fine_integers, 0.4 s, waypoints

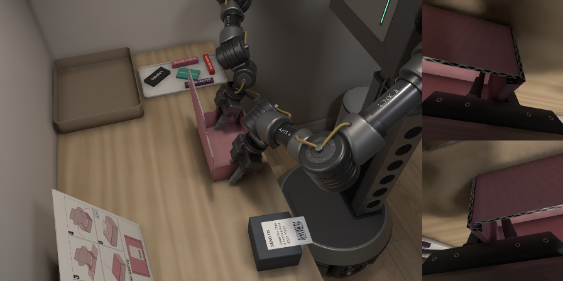R 506 -99 819, 46 1 -89, 0 100 1, 33. L 517 125 819, 47 0 -89, 2 100 0, 33. Camera 713 779 1770, -13 -64 -76, -97 24 -3
50643,-9884,81936,-8,26691,108,3289,51701,12492,81944,222,26576,-6,3258

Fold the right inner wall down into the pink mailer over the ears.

51088,-9955,87170,-2423,28645,408,3289,51690,12556,87218,2445,28591,-302,3258
